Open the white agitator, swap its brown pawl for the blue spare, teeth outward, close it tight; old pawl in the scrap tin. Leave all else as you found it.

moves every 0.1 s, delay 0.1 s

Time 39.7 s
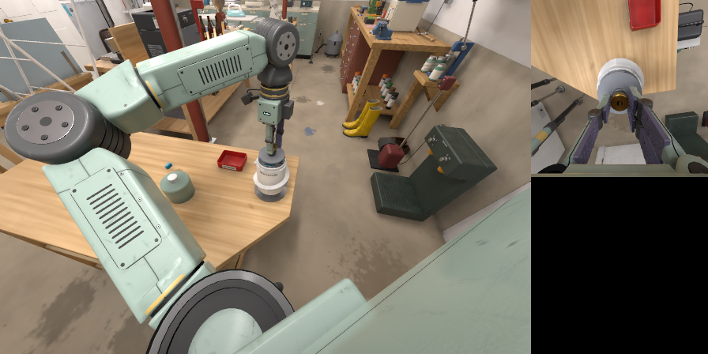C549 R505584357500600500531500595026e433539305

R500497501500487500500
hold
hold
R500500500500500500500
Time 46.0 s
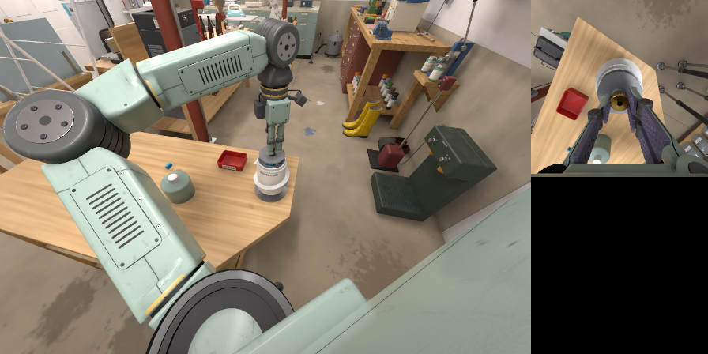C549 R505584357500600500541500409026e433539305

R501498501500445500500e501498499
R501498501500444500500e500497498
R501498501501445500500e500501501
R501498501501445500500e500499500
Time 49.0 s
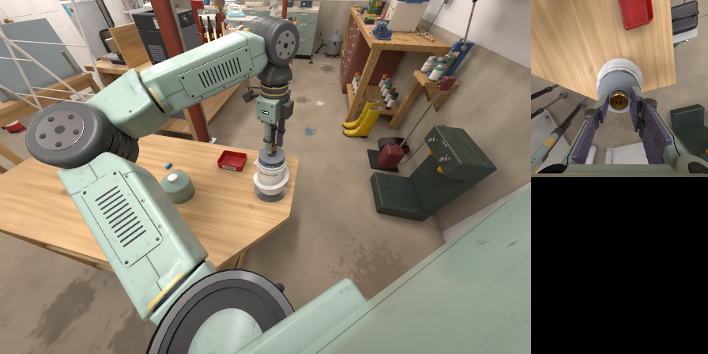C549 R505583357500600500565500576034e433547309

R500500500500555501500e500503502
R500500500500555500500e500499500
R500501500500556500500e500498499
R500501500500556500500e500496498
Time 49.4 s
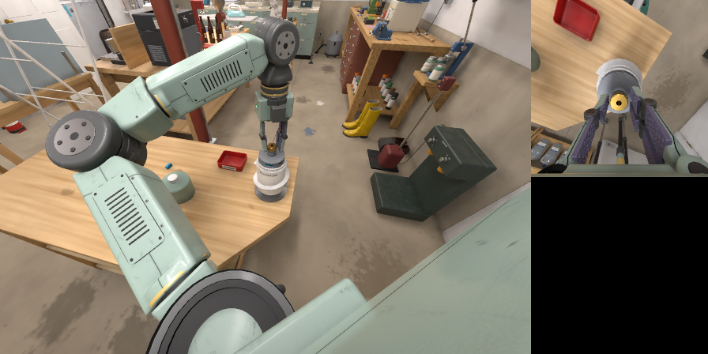C549 R505583357500600500599500514034e433548310

R500500500500556500500e500500500
R499500500500555500500e500500500
R500500500500555500500e499502500
R500500500500556500500e500498499
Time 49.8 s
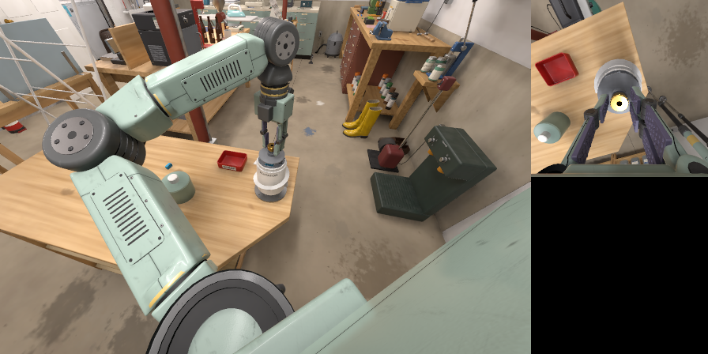C549 R505583357500600500577500436034e433547309

R500500500500555500500e500500500
R500500500500556500500e500500500
R500501500500556500500e500502501
R500501500500556500500e500500500
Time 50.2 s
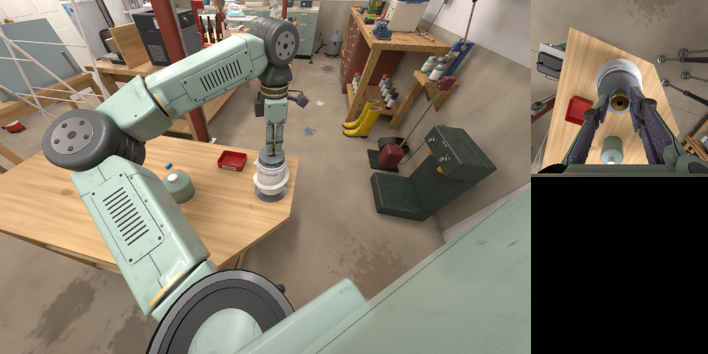C549 R505583357500600500493500400034e433547310

R500500500500555500500e500500500
R500500500501556500500e500499499
R500500500500555500500e500502501
R500500500500555500500e500500500
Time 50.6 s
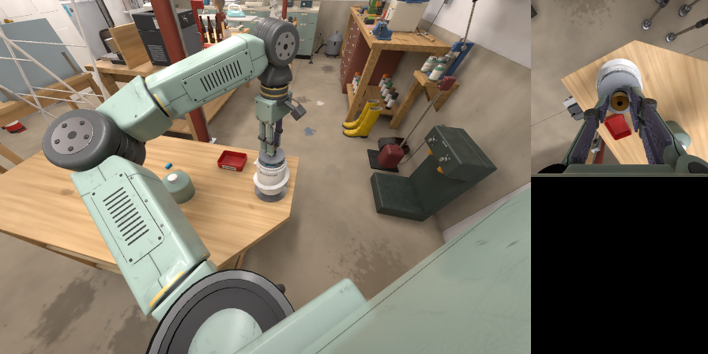C549 R505583357500600500428500430034e433547309

R500500500500556500500e500501501
R500500500500555500500e500499500
R500500500500551500500
R500501500500542500500e500507503
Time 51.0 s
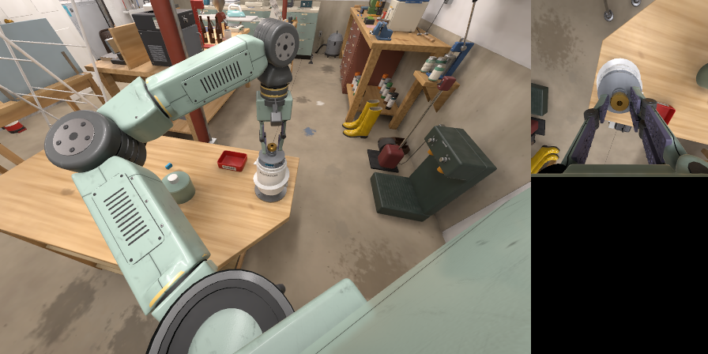C549 R505584357500600500400500506034e433548310

R500501500500528500500e500500500
R500500500500511500500
hold
R500500500500500500488
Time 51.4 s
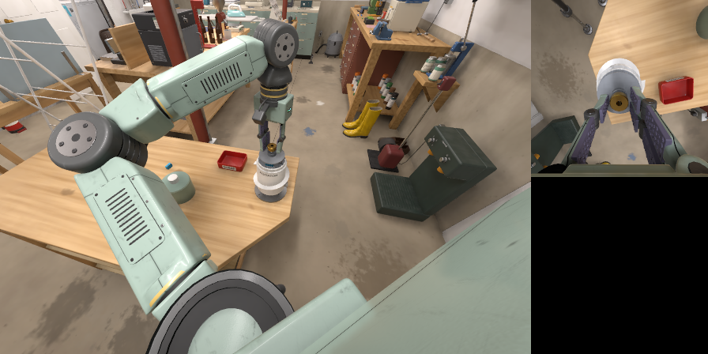C549 R505584357500600500412500547034e433549310

hold
hold
hold
hold
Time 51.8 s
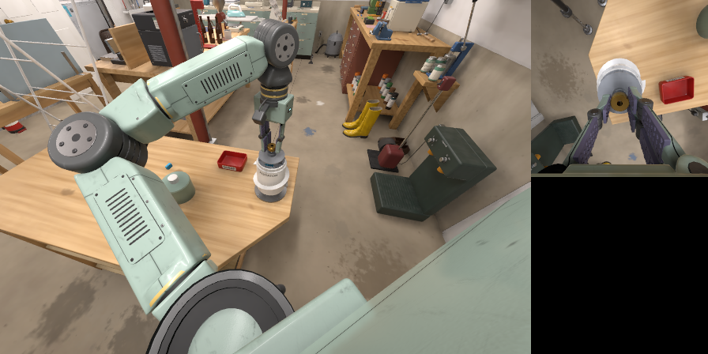C549 R505584357500600500412500547026e433549310

hold
hold
R500500500500488500500
R500500500500472500500
R500499500500459500500
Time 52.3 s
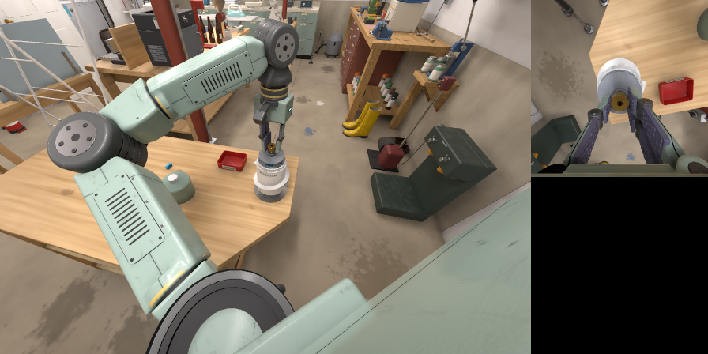C549 R505584357500600500409500541026e433548310

R499499500500450500500
R500499500500446500500
R500499500500444500500e502485492
R500499500500445500500e502491495
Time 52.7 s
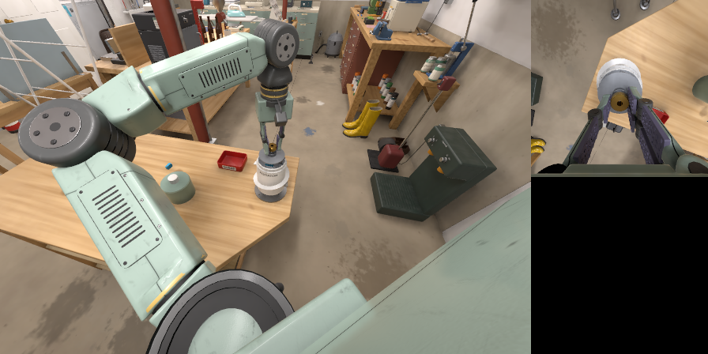C549 R505584357500600500404500471026e433541306

R500499500500445500500e500500500
R500499500500444500500e500501501
R500499500500445500500e500501501
R500499500500446500500e501497499
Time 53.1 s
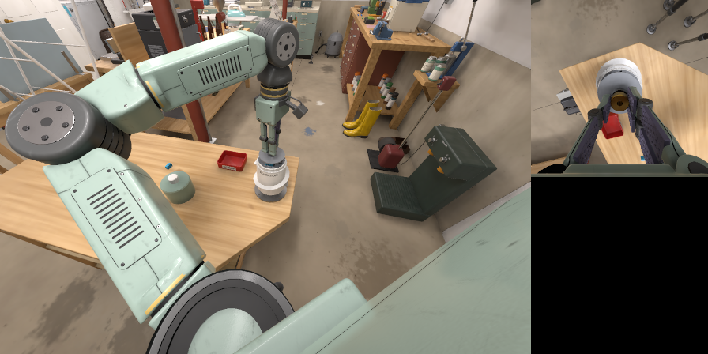C549 R505584357500600500457500410026e433539305

R501498500500446500500e501497499
R501498500500445500500e500501501
R501498500500445500500e500500500
R501498500500444499500e500502501
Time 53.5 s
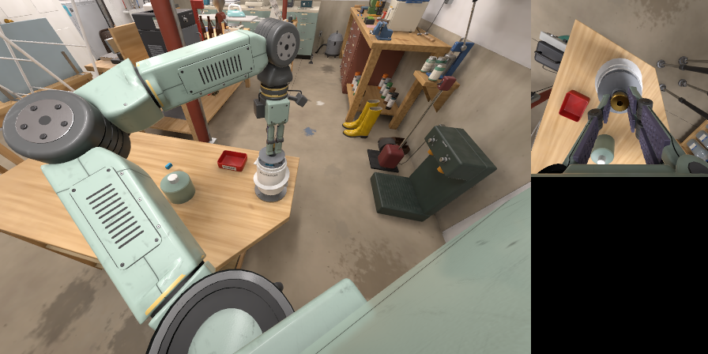C549 R505584357500600500536500407026e433539305

R501498500500445499500e500501500
R501498501500445500500e500501501
R501498501501445500500e501497499
R501498501501444500500e500498499
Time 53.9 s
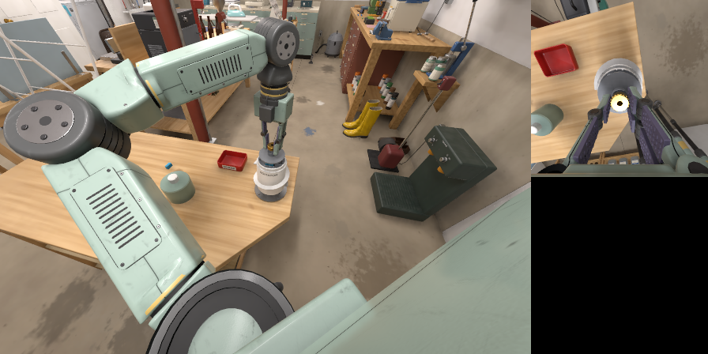C549 R505583357500600499594500465026e433539305

R501498501501445500500e500501501
R501498501500445500500e500498499
R501497501500446500500e500501501
R500497501501444500500e501496498
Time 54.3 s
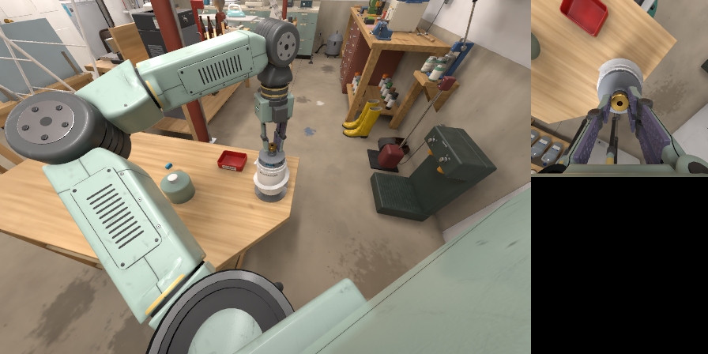C549 R505583357500600500589500545026e433539305

R500498501501446500500e500498499
R500500500500450500500e501497499
R500500500499458500500e502495498
R500500500500472500500e501498499
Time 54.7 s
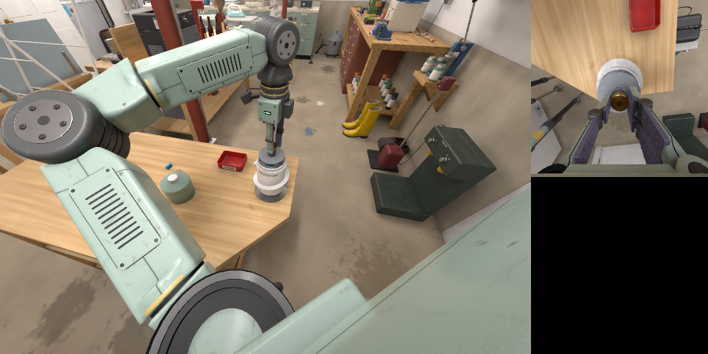C549 R505583357500600500529500596026e434538305

R500500500500489500500
hold
R500500500500500500500
hold
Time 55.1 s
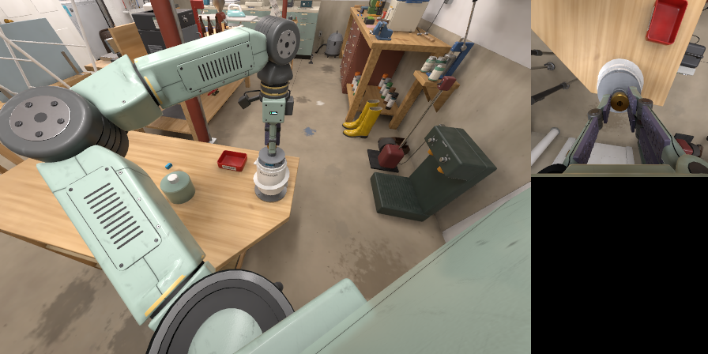C549 R505583357500600500504500600026e434537304

R500499500
R500493500
R500485500
R491484492500507500500
R477487481500516500500
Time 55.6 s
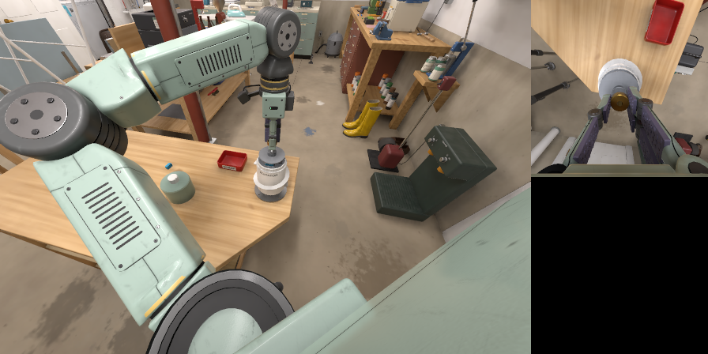C549 R505579357500600500505500600026e434536304

R466498473500523500500
R461509468500527500500e465527473
R463523470499529500500e466532472
R467535473499531501500e471526468
